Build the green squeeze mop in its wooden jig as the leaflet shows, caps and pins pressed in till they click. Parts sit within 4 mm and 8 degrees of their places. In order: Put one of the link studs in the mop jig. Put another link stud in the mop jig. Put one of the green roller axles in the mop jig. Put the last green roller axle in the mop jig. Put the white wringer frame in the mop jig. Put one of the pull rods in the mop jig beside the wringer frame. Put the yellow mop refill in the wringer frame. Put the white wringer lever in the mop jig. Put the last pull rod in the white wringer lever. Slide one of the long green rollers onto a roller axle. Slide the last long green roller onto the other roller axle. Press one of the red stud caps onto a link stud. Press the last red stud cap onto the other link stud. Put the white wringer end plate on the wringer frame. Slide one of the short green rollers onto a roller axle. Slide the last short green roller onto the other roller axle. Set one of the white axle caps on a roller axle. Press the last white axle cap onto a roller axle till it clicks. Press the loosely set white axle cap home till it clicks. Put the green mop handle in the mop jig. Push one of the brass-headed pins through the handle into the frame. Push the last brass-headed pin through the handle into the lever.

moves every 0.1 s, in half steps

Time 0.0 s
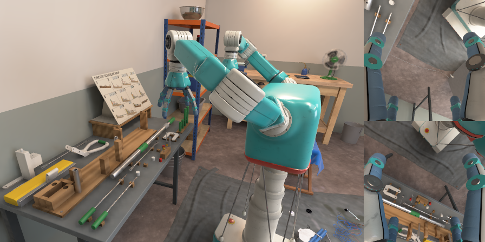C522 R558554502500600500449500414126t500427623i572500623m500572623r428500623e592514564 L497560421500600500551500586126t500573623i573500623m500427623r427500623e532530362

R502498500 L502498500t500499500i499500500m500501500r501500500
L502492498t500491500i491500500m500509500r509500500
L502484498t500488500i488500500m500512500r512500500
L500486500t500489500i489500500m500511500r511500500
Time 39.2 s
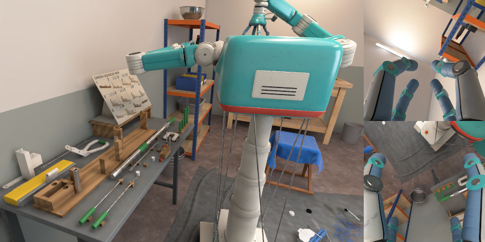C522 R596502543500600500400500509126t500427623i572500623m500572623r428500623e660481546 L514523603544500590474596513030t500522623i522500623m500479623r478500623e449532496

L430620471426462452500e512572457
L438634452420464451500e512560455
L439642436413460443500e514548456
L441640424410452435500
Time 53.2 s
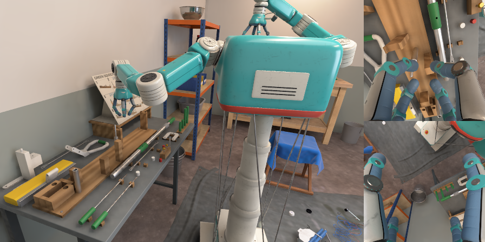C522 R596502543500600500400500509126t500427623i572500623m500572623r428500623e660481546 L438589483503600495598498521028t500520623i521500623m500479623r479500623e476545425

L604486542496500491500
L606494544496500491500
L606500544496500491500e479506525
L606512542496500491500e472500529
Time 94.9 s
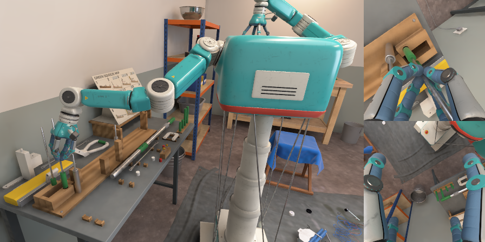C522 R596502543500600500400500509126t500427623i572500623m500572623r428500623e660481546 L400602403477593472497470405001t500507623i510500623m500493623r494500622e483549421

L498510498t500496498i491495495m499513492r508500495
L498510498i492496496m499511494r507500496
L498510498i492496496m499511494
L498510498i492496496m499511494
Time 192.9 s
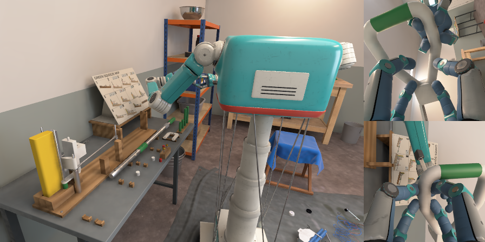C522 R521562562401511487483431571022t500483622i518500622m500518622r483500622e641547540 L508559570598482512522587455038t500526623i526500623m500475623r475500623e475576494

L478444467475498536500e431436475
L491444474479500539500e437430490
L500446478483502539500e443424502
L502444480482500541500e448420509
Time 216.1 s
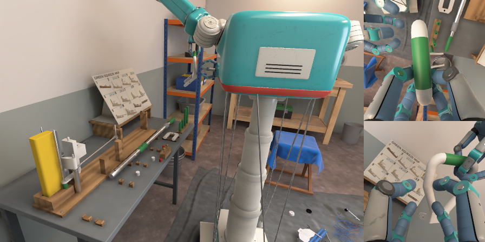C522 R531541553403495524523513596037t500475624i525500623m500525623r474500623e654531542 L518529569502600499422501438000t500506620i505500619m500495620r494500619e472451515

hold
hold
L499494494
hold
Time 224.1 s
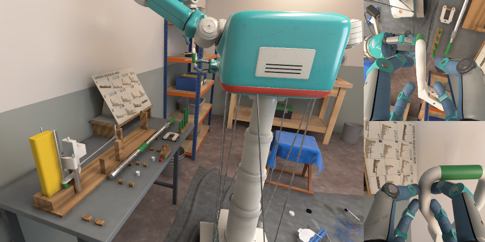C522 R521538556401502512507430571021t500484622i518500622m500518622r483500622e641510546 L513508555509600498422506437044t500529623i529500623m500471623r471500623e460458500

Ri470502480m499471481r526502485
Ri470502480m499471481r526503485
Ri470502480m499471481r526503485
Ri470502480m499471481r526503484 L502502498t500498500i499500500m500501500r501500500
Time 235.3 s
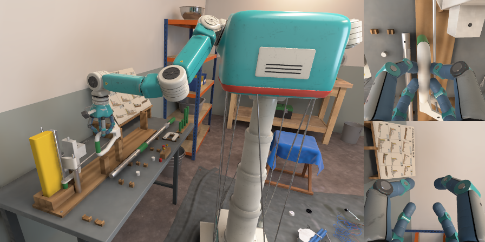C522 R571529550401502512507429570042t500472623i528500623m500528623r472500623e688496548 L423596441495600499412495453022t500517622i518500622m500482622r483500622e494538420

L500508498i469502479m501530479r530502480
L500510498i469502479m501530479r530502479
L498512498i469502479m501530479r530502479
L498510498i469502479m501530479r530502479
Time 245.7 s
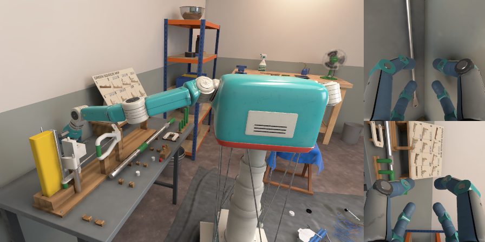C522 R571592550401502512507429570042t500472623i528500623m500528623r472500623e691566549 L361634482449584516421461452037t500525623i526500623m500475623r475500623e455574450

R499506496e504518501 L498508500e501514504
Re504512499 Le499504506
hold
hold
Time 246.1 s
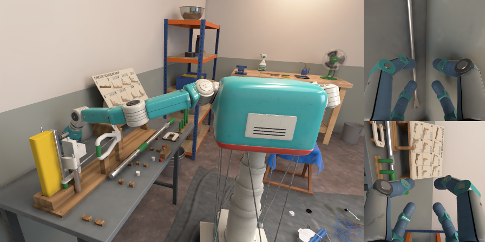C522 R571593549401502512507429570042t500472623i528500623m500528623r472500623e691567549 L361635482449584517421461452037t500525623i526500623m500475623r475500623e455576450

hold
Le495490505
L500500498e491470504
Le486460508
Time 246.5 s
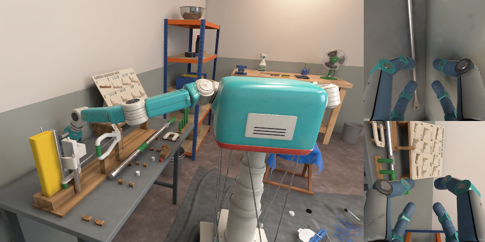C522 R571593549401502512507429570042t500472623i528500623m500528623r472500623e691567549 L361635482449584517421461452037t500525623i526500623m500475623r475500623e455574450

L500500498e486462512
Le487460516
Le489464516
hold
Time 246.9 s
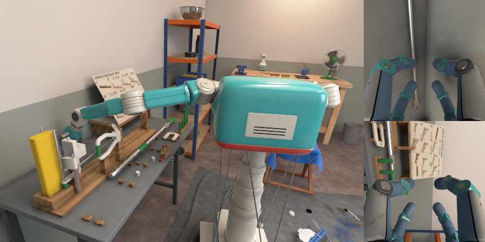C522 R571593550401502512507429570042t500472623i528500623m500528623r472500623e691567549 L361635482449584516421461452037t500525623i526500623m500475623r475500623e453565452

hold
hold
hold
L498502500t500494500i494500500m500505500r506500500
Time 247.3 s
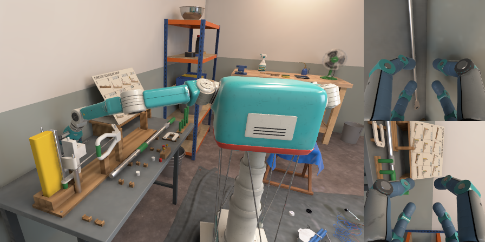C522 R571593549401502512507429570042t500472623i528500623m500528623r472500623e691567549 L361635482449584517421461452037t500525623i526500623m500475623r475500623e453565452

L496506499t500489500i489500500m500511500r511500500
L494508499498498500500t500489500i488500500r511500500
L492508499t500494497i490500496m500509496r509500496
L492506501500500500500t500497500i496500500m500503500r504500500
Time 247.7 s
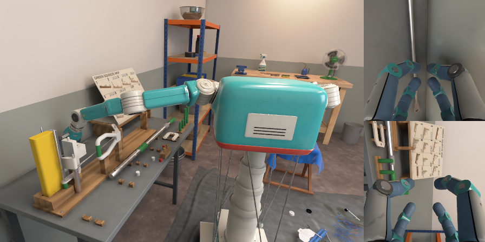C522 R571593549401502512507429570042t500472623i528500623m500528623r472500623e691567549 L360637482449584515421461452016t500514623i515500623m500485622r485500623e452567454

L492508499t500492496i488500494m500512494r512500494
L492508497t500503502i503500502m500496502r497500502
L492508499t500497499i495500498m500504499r505500498
L492508499t500487492i482500488m500518489r518500488
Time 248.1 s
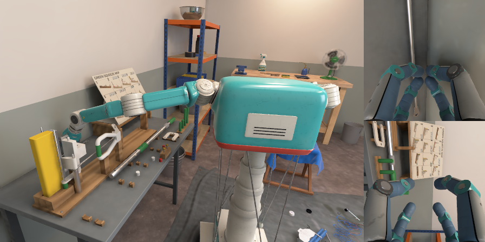C522 R571593549401502512507429570042t500472623i528500623m500528623r472500623e691567549 L359639482449584516421461452012t500513622i511500621m500488621r489500621e452570456

L492508499t500500501i502500502m500499502r498500502
L492508499t500495498i492500496m500508496r508500496
L492508501500500502500t500504502i505500503m500496502r495500503
L492506499t500504502i506500503m500496502r494500503
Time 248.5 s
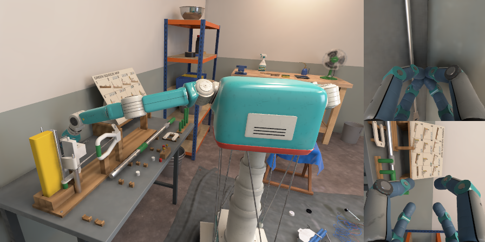C522 R571593549401502512507429570042t500472623i528500623m500528623r472500623e691567549 L357641483448584516421461452004t500509621i507500620m500492620r493500620e451573459

L492506499
L492508499498498500500i504500502m500497502r496500502
L494506499
L494504499500500500500
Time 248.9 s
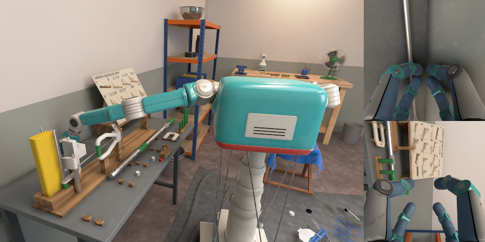C522 R571593550401502512507429570042t500472623i528500623m500528623r472500623e691567549 L356643483448584514422460452013t500513623i513500623m500487623r487500623e451575462

hold
L496502499
L496502499
L496502499
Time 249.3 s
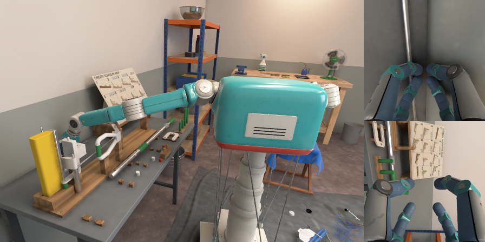C522 R571593549401502512507429570042t500472623i528500623m500528623r472500623e691567549 L355643483448584515422460452013t500513623i513500623m500487623r487500623e451577464

L496502499
L496502499
hold
L498502498
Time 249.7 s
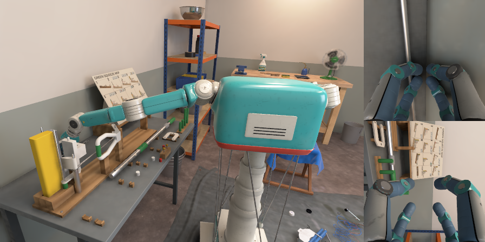C522 R571593549401502512507429570042t500472623i528500623m500528623r472500623e691567549 L355644483448584515422460452013t500513623i513500623m500487623r487500623e451577465

hold
hold
hold
L503500496499500496500
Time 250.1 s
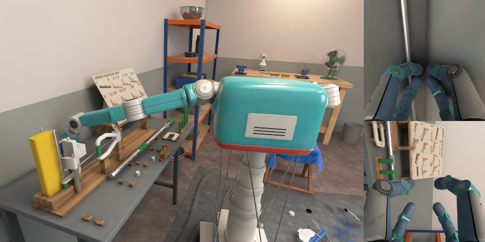C522 R571593549401502512507429570042t500472623i528500623m500528623r472500623e691567549 L355644483448584515422460452013t500513623i513500623m500488623r487500623e451578465

L509500496499500494500
L511502494497500493500i501500501m500498501
L513502494498500491500
L517502495496500487500i502500501
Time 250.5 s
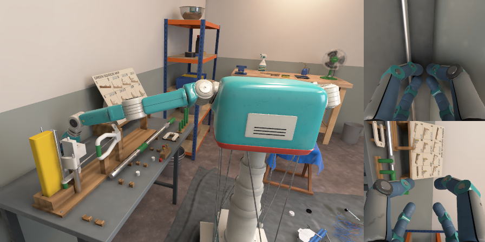C522 R571593549401502512507429570042t500472623i528500623m500528623r472500623e691567549 L358644483453587513420463453013t500513623i512500623m500488623r487500623e451576464

L521502494497500485500
L524502490495500485500
L526502491495500485500
L526502493495500483500
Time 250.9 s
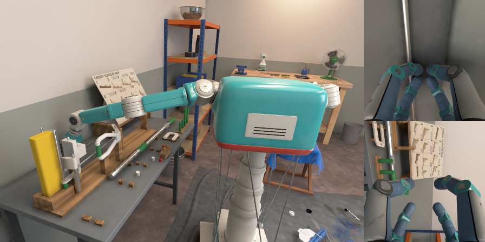C522 R571593549401502512507429570042t500472623i528500623m500528623r472500623e691567549 L363644481462592510416471454013t500513623i512500623m500488623r487500623e451573462

L524502492495500483500m500497501
L524502492495500483500i503500501e496488509
L524502492495500485500e497484508
L526502493495500485500
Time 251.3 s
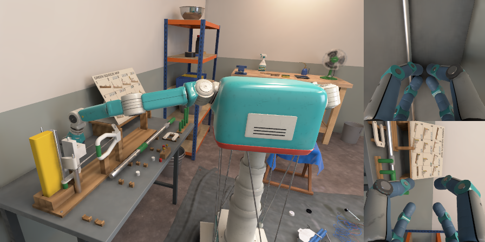C522 R571593549401502512507429570042t500472623i528500623m500528623r472500623e691567549 L369645480474596506413479454013t500513623i512500623m500487623r487500623e450571463

L526502493495500483500
L524502492495500483500i503500501
L524502492495500485500
L526502493495500485500i504500501
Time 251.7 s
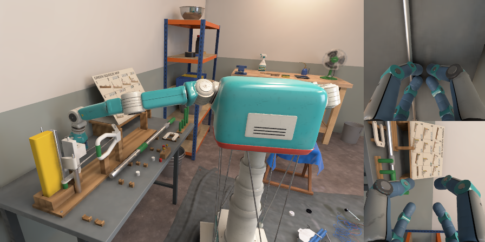C522 R571593550401502512507429570042t500472623i528500623m500528623r472500623e691567549 L375645478485599502412488455013t500513623i513500623m500487623r487500623e450570463

L526502493497500483500
L526502493497500483500m500497502
L525502495495500485500
L526502493496500487500
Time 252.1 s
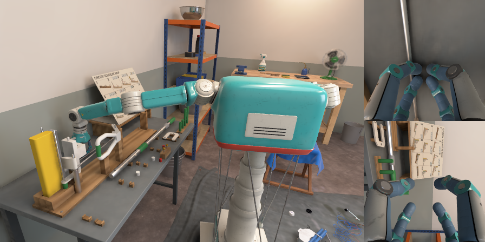C522 R571593549401502512507429570042t500472623i528500623m500528623r472500623e691567549 L381645477497600498411497455013t500513623i514500623m500487623r487500623e450570464

L524500492498500491500i502500501
L518492493499500494500i501500501m500496501
L511482496i500500501
L509474498499500496500i498500500m500500499
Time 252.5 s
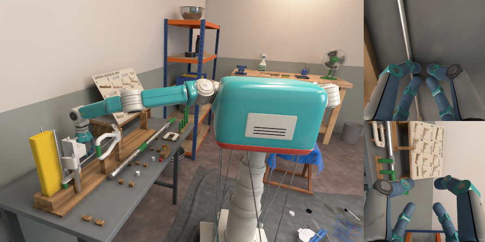C522 R571593549401502512507429570042t500472623i528500623m500528623r472500623e691567549 L385643476502600497411501454016t500514623i516500624m500485624r487500623e450567461

R499496496 L513472494497500495500m500502499
L513480494499500496500i498500499
L511492494499500496500
L507498495499500496500
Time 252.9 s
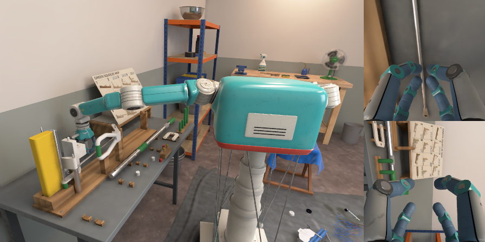C522 R571593549401502512507429570042t500472623i528500623m500528623r472500623e691567549 L388639475505600496411503454014t500514623i514500623m500486623r487500623e450563458

hold
hold
Lt500504500i504500500m500496500r496500500
L500502500500498500500
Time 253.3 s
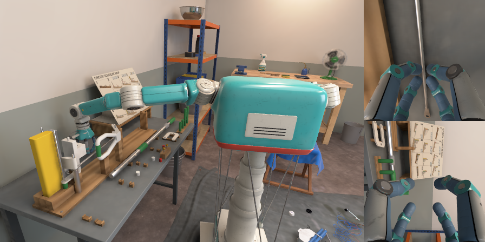C522 R571593549401502512507429570042t500472623i528500623m500528623r472500623e691567549 L388639475506600495411504454015t500514623i514500623m500486623r487500623e450563458

L502508500500494500500t500503500m500497500r496500500
L504510501500492498500
L504508501500492498500
L502508500500494500500
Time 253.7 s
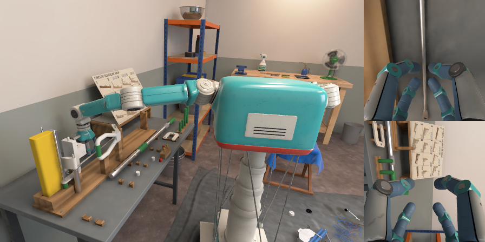C522 R571593549401502512507429570042t500472623i528500623m500528623r472500623e691567549 L389641476507600495414504450021t500517623i517500623m500483623r483500623e450564459

L500508500
L498508498
L498510498
L500508498
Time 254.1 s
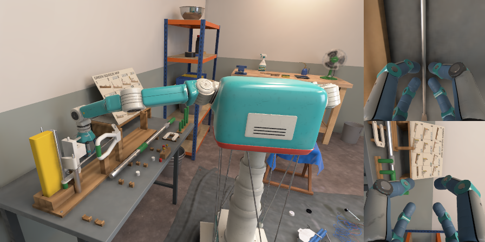C522 R571593549401502512507429570042t500472623i528500623m500528623r472500623e691567549 L389644476507600495414504449021t500517623i517500623m500483623r483500623e450566459

L500504498
L500502498
L500502498
L500502498
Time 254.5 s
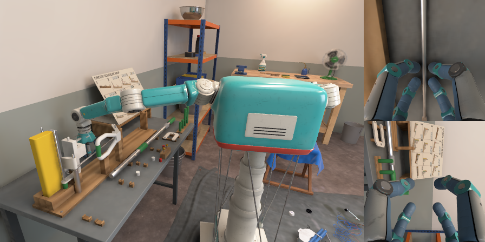C522 R571593549401502512507429570042t500472623i528500623m500528623r472500623e691567549 L389645476507600495414504449021t500517623i517500623m500483623r483500623e450566459

hold
hold
Lt500495500i495500500m500505500r504500500
hold
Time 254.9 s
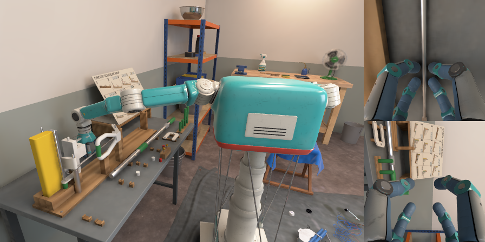C522 R571593549401502512507429570042t500472623i528500623m500528623r472500623e691567549 L389645476507600495414503449019t500516623i517500623m500484623r483500623e450566459

Lt500495500i495500500m500505500r505500500
Lt500495500i494500500m500505500r505500500
Lt500495500i494500500m500505500r505500500
Lt500495500i494500500m500505500r505500500
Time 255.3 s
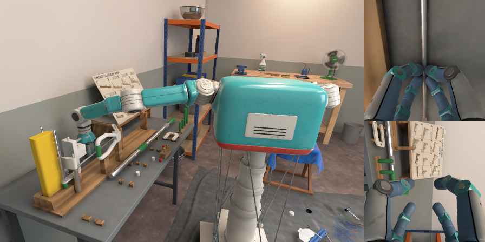C522 R571593549401502512507429570042t500472623i528500623m500528623r472500623e691567549 L389645476507600495414503449007t500510623i511500624m500489624r489500623e450566459

Lt500501500i499500499m500502499r505500500
Lt500498499i496500498m500503498r502500499
Lt500495497i491500495m500508496r506500496
L498502498t500493496i489500494m500509495r507500495
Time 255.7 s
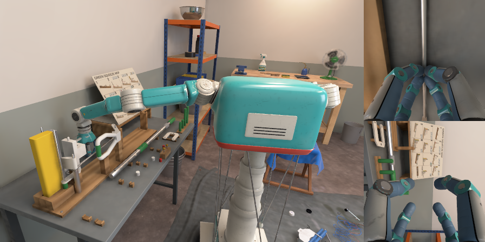C522 R571593549401502512507429570042t500472623i528500623m500528623r472500623e691567549 L389645476507600495414504449004t500509623i509500623m500491623r491500623e450566459

Li491500495m500508496
Lt500494497i490500495m500510495r509500495
Li489500494
hold
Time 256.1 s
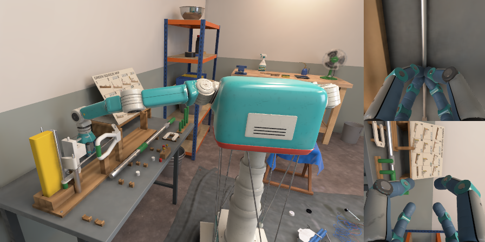C522 R571593549401502512507429570042t500472623i528500623m500528623r472500623e691567549 L389645476507600495414504449002t500507622i508500623m500492623r491500623e450566459

hold
L498498498
L498494498
L500490498
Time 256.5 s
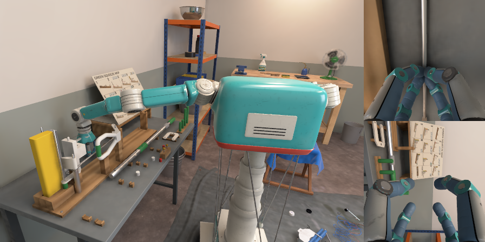C522 R571593549401502512507429570042t500472623i528500623m500528623r472500623e691567549 L389645475507600495414504449002t500507622i508500623m500492623r491500623e450566459

L500484500
L498482500
L498480498
L500480498
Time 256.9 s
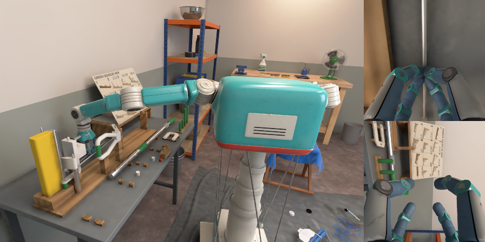C522 R571593549401502512507429570042t500472623i528500623m500528623r472500623e691567549 L389641476507600495414504449002t500507622i508500623m500492623r491500623e451564458

L500480498
L498484498
L498488498
hold
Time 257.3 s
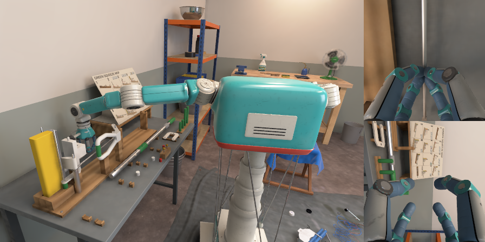C522 R571593549401502512507429570042t500472623i528500623m500528623r472500623e691567549 L389638475507600495414504449002t500507622i508500623m500492623r491500623e451561457

hold
hold
hold
hold
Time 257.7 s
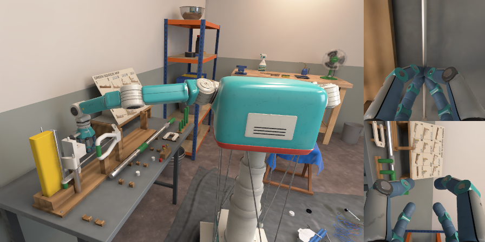C522 R571593549401502512507429570042t500472623i528500623m500528623r472500623e691567549 L389638476507600495414504449002t500507622i508500623m500492623r491500623e451561457

hold
hold
hold
R499494496 L500496500
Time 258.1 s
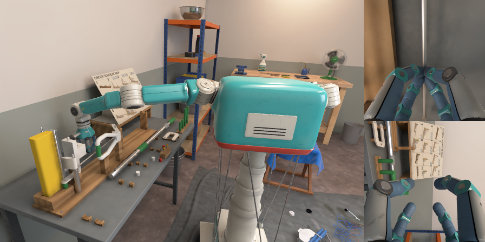C522 R571593549401502512507429570042t500472623i528500623m500528623r472500623e691567549 L389638476507600495414504449002t500507622i508500623m500492623r491500623e451561457

R499486496e505500497 L500488500e499494504
R499474496e505488495 L498476498e500492498
R499462496e505476493 L498464498e501486496
R498454498e505468493 L498456498e501476496
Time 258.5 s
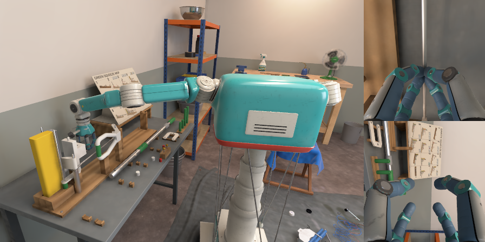C522 R571588549401502512507429570042t500472623i528500623m500528623r472500623e691563549 L389633476507600495414504449002t500507622i508500623m500492623r491500623e451559456

R498446498e505460495 L500448498502500500500e501470494
R499446496e505460495 L500448498e501468496
R499450496e505464495 L499452496e500466500
R499458496e505472495 L498458498e499468504
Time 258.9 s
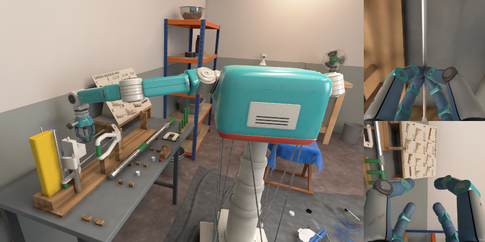C522 R571577549401502512507429570042t500472623i528500623m500528623r472500623e692552548 L389623476507600496414504449002t500507622i508500623m500492623r491500623e452552454

R498458498e505472495 L500460498e499470504
R499456496e505470495 L500458498e499468504
R499452496e505466495 L500452498e499464504
R499452496e505468495 L498452498e499464504
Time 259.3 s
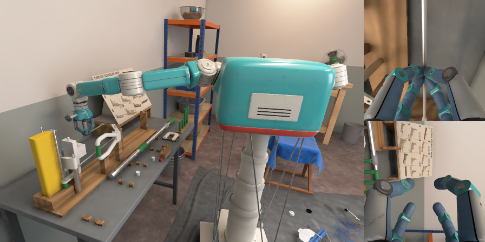C522 R571568549401502512507429570042t500472623i528500623m500528623r472500623e692543547 L389613476507600496414504449002t500507622i508500623m500492623r491500623e452545453

R499452496e505468495 L498454498e499464506
R499454496e503466494 L498454498e499464506
R499456496e503468494 L500456498e499464506
R499454496e505468495 L500454498e499464504
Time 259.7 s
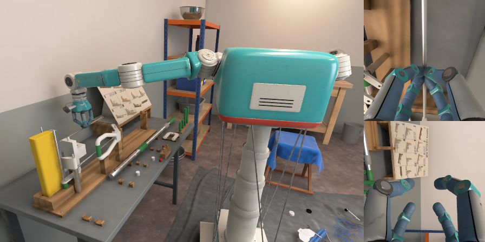C522 R571559549401502512507429570042t500472623i528500623m500528623r472500623e692534547 L389604476507600496414504449002t500507622i508500623m500492623r491500623e452537453

R497452495e505466497 L498452498e499464506
R497456495e505472495 L498458498e499468508
R499466496e505482493 L498468498e498474510
R499478496e505492495 L500480498e499486508
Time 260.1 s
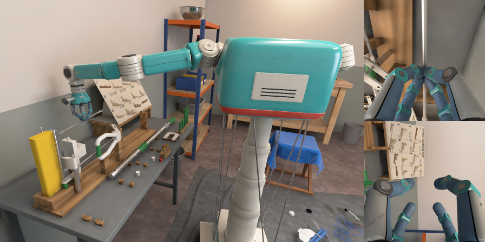C522 R571550549401502512507429570042t500472623i528500623m500528623r472500623e692525546 L389595476507600496414504449002t500507622i508500623m500492623r491500623e452530453

Re505504497 Le499500506
hold
L498496498
hold
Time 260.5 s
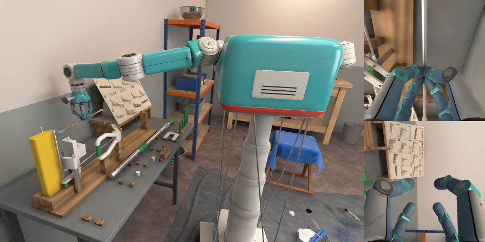C522 R571550549401502512507429570042t500472623i528500623m500528623r472500623e692525546 L389594476507600496414504449002t500507622i508500623m500492623r491500623e453531453

hold
L520498504499500496500
R499496496 L547498511498500491500
L570498509496500487500
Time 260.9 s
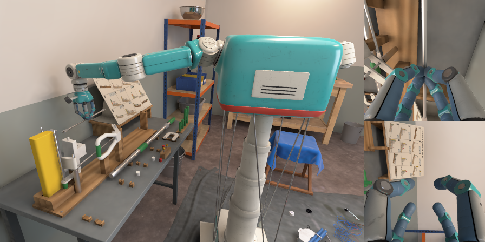C522 R571549550401502512507429570042t500472623i528500623m500528623r472500623e692525546 L394594477510599495414506449002t500507622i508500623m500492623r491500623e454531450

L585498503495500483500
L592498488495500481500
L589498468495498481500
L574500440496498479500
